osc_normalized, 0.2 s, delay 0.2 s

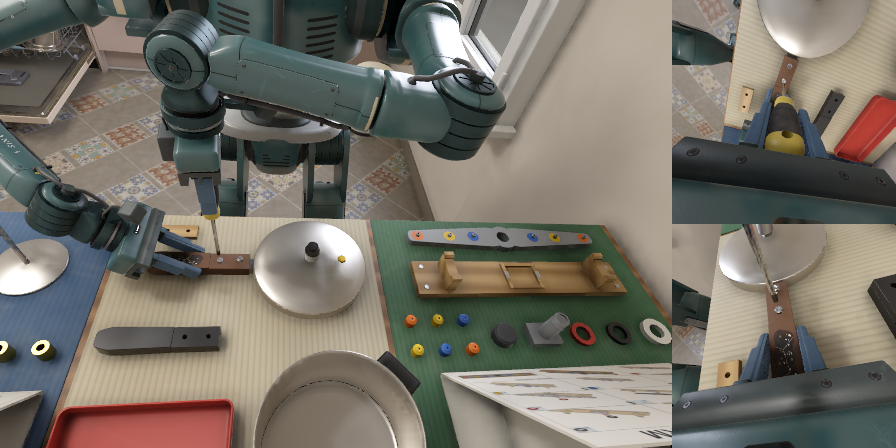R 332 -135 19, 1 81 -59, 100 -1 0, 33. L 332 -92 180, 0 0 -100, 99 11 0, 32. Base. Camera 725 3 584, -64 16 -75, 8 99 13

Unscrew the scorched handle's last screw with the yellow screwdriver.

[0.000, 0.000, 0.000, 0.000, 0.000, 0.000, 0.99, 0.000, 0.000, -0.052, -0.006, 0.003, -0.008, 0.99, 0.000, 0.000, 0.000]
